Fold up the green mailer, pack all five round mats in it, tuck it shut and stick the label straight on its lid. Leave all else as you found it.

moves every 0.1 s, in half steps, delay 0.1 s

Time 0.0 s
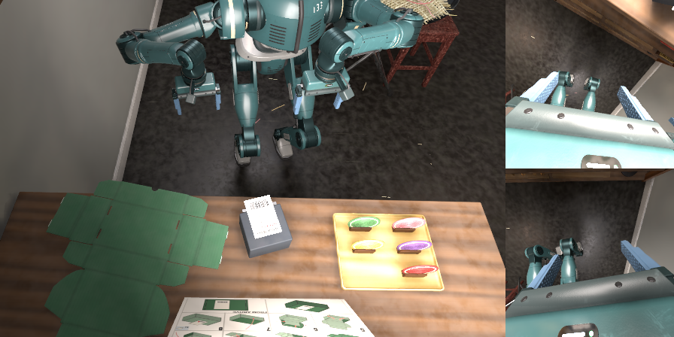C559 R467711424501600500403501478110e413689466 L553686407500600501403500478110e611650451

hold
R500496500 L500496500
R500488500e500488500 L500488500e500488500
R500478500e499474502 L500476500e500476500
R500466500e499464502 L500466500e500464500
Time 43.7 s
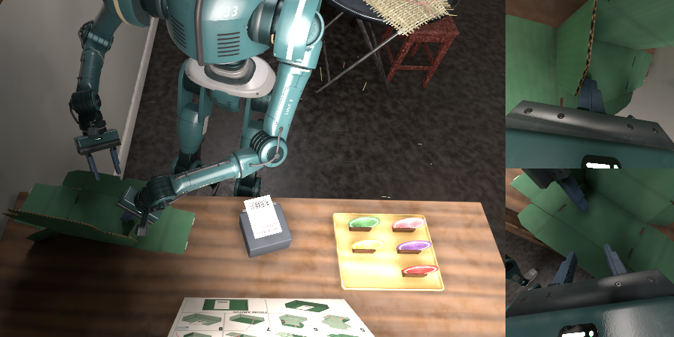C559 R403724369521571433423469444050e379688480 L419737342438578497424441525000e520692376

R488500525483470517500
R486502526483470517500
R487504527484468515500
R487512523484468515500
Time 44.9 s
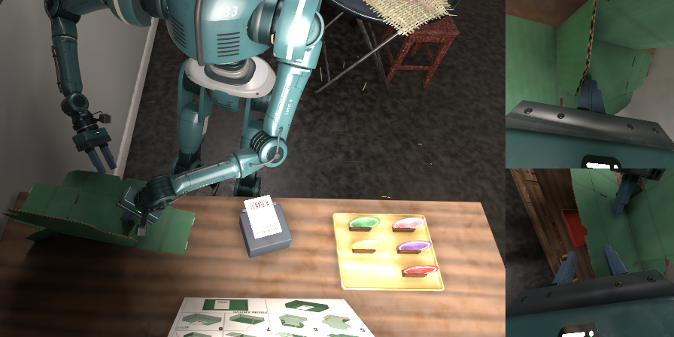C559 R399735376544556430485428433050e365670482 L419737342438578497424441525000e520692376

R488510446
R492486456
R496468480504500500500
R495468491515500500500
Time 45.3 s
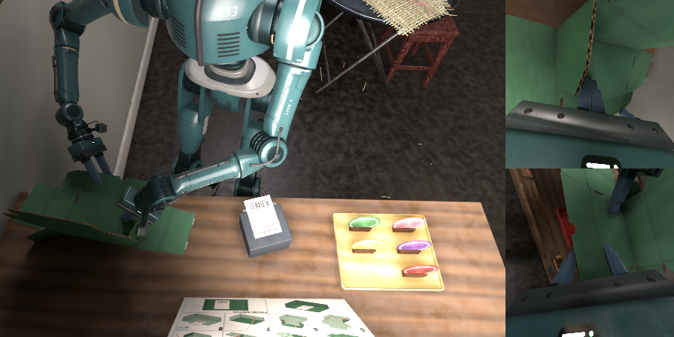C559 R398732369544557431486428432051e364673476 L419737342438578497424441525000e520692376

R493474490527502499500
R493478488534504498500e477474460
R494478489536504499500
R493480486536504499500
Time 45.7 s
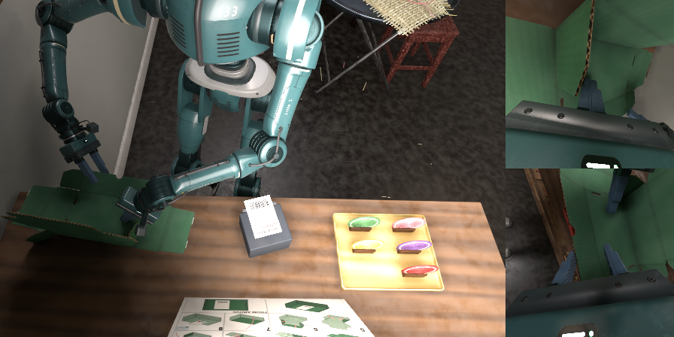C559 R397727367544571445485446417051e359668469 L418737341438578496424440525000e519692376

R495482482537504497475
R492490479537502497500
R494500480537502497500
R496506480536502499500
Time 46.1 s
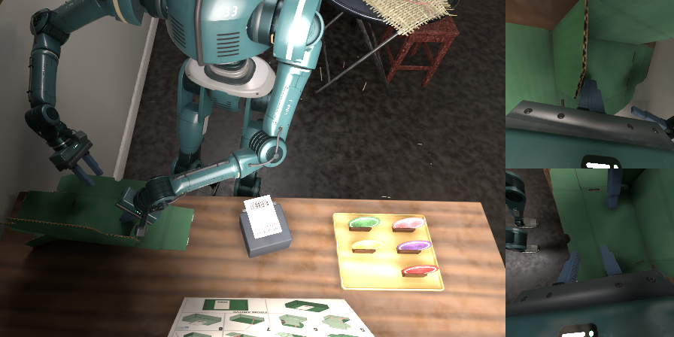C559 R396725363545584468482473405027e360671456 L418737341437578496424440525000e519692376

R496512480536502499500
R495514482536502499500
R494514484534502498474
R496510489522502499500
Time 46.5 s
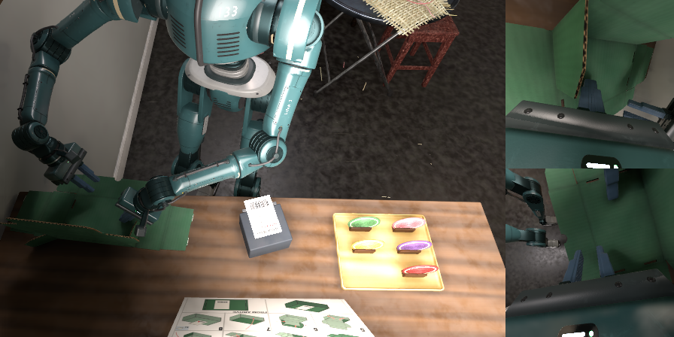C559 R396727360546588488481496402020e364674442 L418737341437578496424440525000e519692376

hold
hold
hold
hold
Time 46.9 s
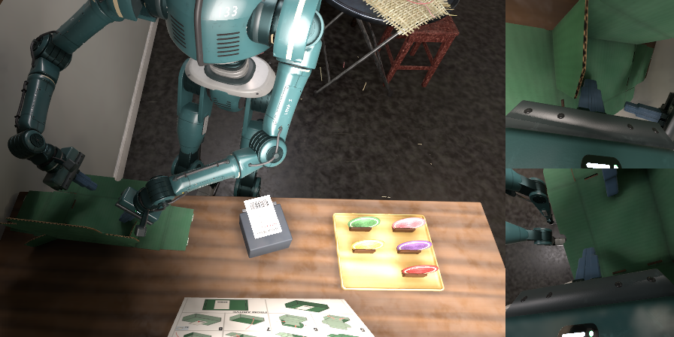C559 R395728359545589490481499402000e365675440 L418737341437578496424440525000e519692376

hold
hold
R499502497
R499504497
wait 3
R499494511487496500540 L503530504
